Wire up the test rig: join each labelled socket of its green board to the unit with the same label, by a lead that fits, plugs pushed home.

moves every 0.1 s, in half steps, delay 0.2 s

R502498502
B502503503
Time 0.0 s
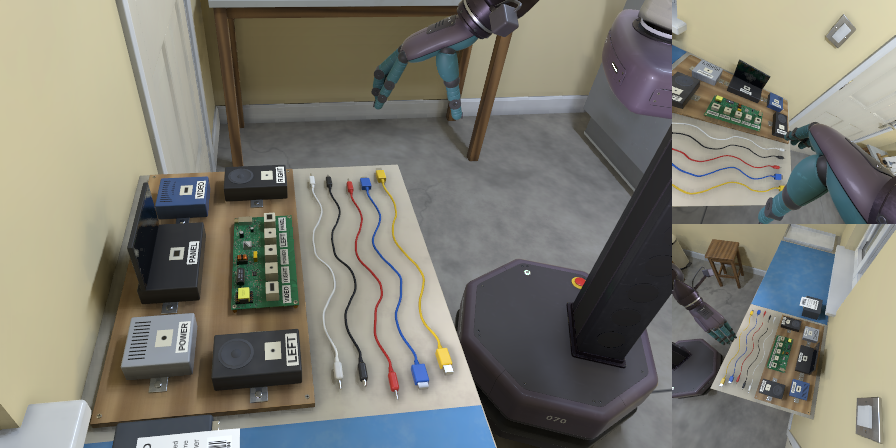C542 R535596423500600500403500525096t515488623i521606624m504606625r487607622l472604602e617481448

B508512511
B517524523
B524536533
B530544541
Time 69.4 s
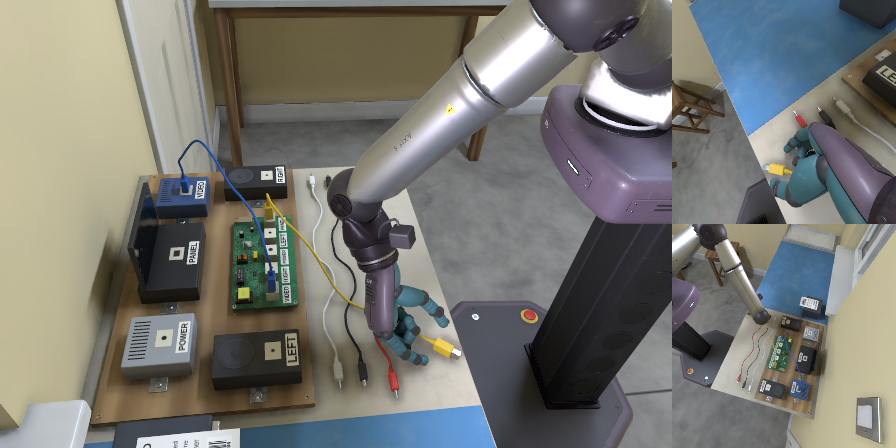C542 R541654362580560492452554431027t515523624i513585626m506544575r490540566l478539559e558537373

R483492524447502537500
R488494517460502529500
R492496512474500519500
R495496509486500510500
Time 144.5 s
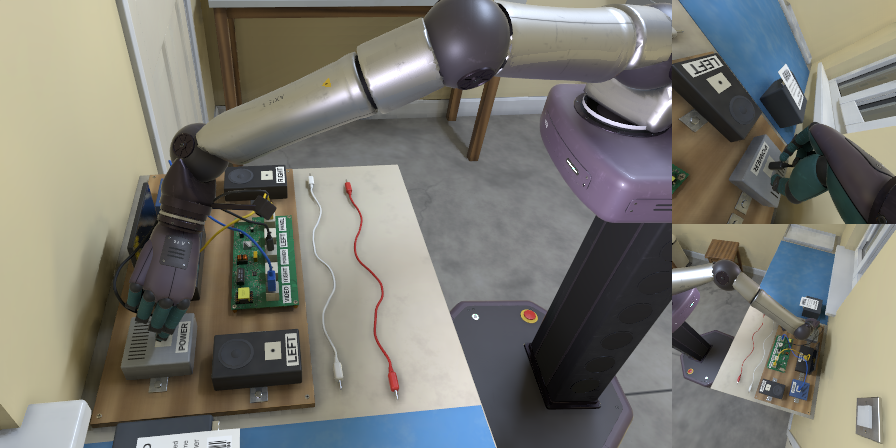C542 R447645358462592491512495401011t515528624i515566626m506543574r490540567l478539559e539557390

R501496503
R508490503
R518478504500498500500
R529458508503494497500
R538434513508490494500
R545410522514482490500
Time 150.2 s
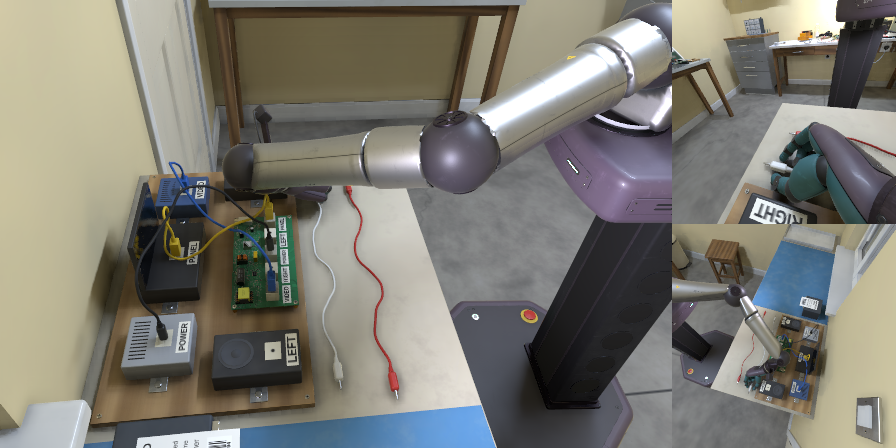C542 R494661459493575565599500510009t516530625i515565626m506543574r490540566l479539559e542590384

Rt499505500i501494500
Rt499502499i500497499
Rt500511496i502488495m500500499r500500499l500500499
Rt501521491i504478490m500500497r500500497l500500498
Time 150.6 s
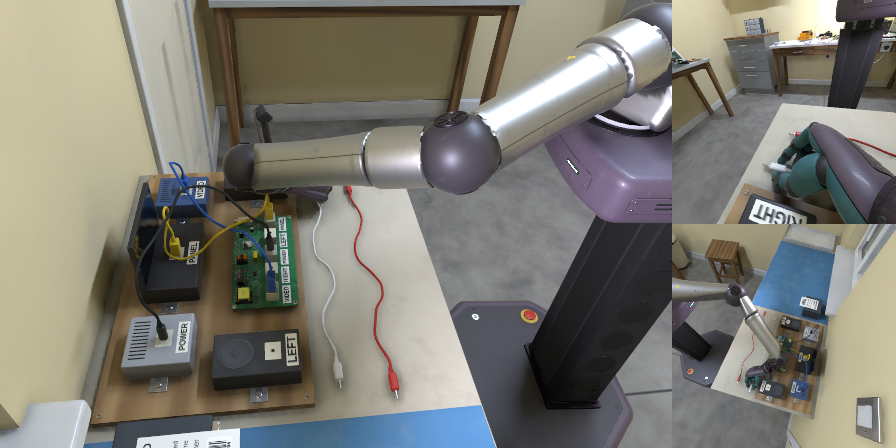C542 R494661458493575565599500510002t516534625i516558627m506543574r490540566l479539559e542590384

R506496502t501524491i504477490l501500497
R509490503497502501500t501516494i503485494m500500497r500500497
R521480505496502505500t500511496i501489496m500500497r500500497l501501497
R536472506495504507500t501511497m500500497
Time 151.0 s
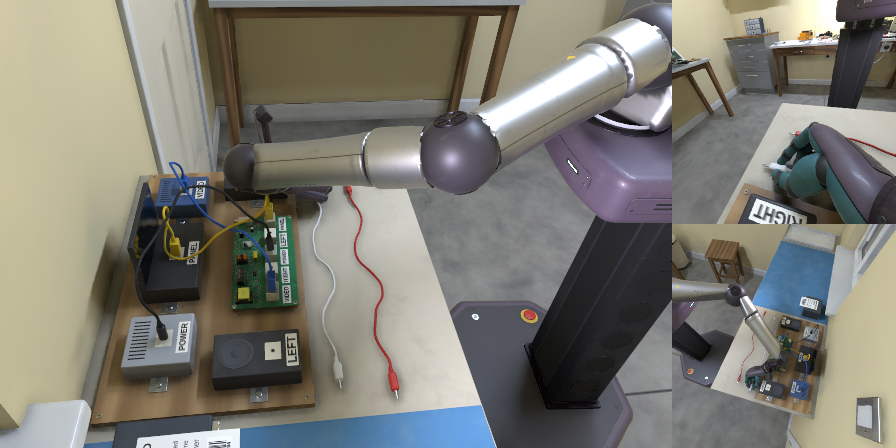C542 R494661459493575565599500510000t516535624i517556626m506543572r490540564l479539557e542590384

R561468508494506511500t502511497i501489496m500500497r500500497l500500498
R583468512491506514500m500500497r500501497l500500498
R600470511487510519500
R606472507483512526500i501490496m500500497r500501497l500501498
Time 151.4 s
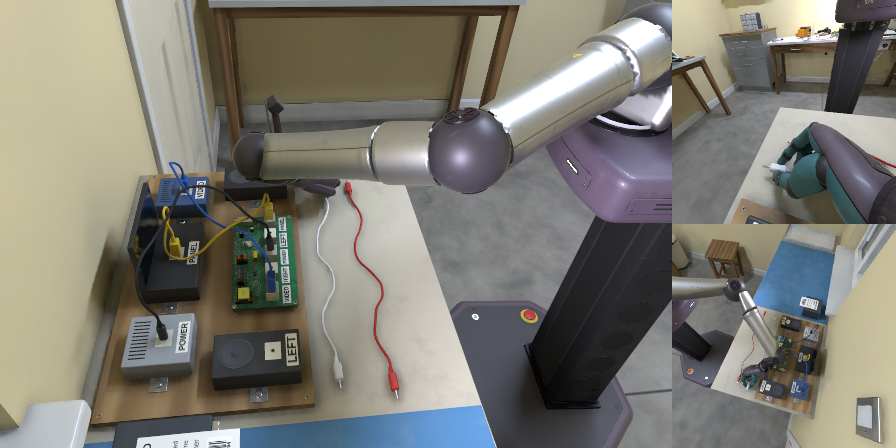C542 R499657459492577564600504508000t515535624i516557626m506543569r490540561l479540555e545586379

R597472494475518536500t502513496i502488496m500500497
R577470478465522547500t502516495i502485495r500501498
R551466463455528556500t502518493i503483493m500501498l500501499
R524462449446530564500t503519493i503480492r500501499
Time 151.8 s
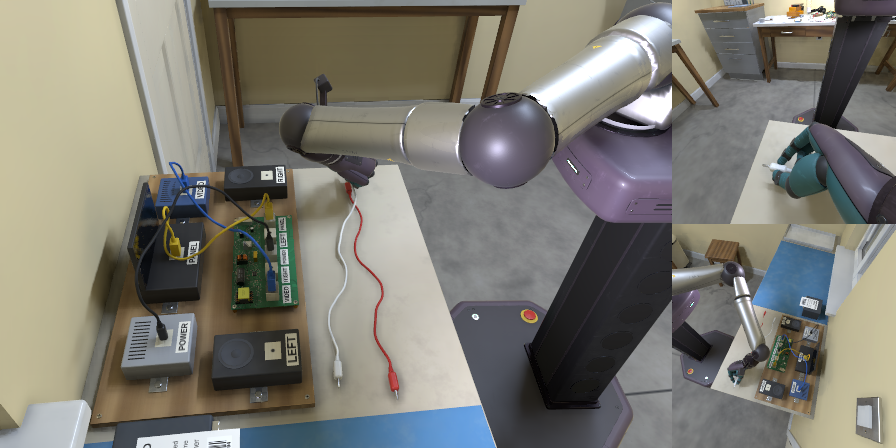C542 R515653460484581557598518501000t516535624i516557625m506544565r490541557l479540552e551574369

R502462439438532568500t503521491i504478490m500501499r500501499l500501499e513340541
R484464435435530566500t503522491i503478490e508350562
R470468439434528562500r499501499e500370578
R459474441434526556500e488398589
